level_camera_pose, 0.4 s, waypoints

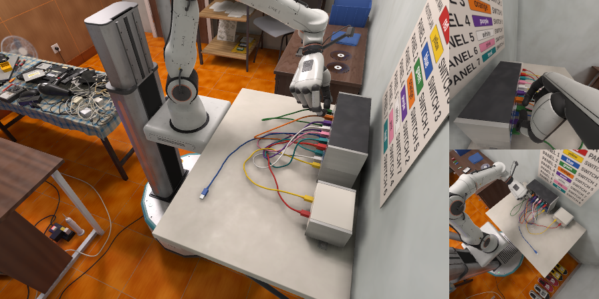R 307 579 696, 38 87 -31, -57 -4 -82, 1, tips 24 50 155, 27 82 157, 9 64 89, -14 61 79, -31 59 73. Base. Camera 698, -4 73 68, 100 5 0
R577645424538587469443496418001t500500500i500500500m500500500r500500500l500500500 B500500500

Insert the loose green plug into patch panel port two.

R577645424538587470443496418007t500497500i500503500l501500500
